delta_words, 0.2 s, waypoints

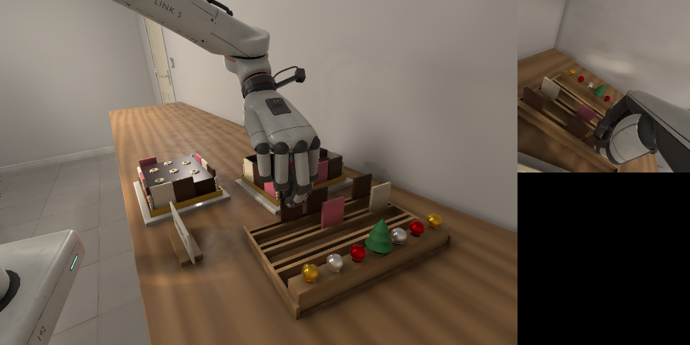R 50 239 427, 0 100 0, 40 0 -92, 3, tips 21 53 177, 34 77 179, 9 77 179, -14 57 94, -31 55 84. Camera 1121, -3 41 91, 100 6 0

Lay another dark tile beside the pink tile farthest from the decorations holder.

R down 1 close 3t501507497i499498498m499498498r500500497l501500498
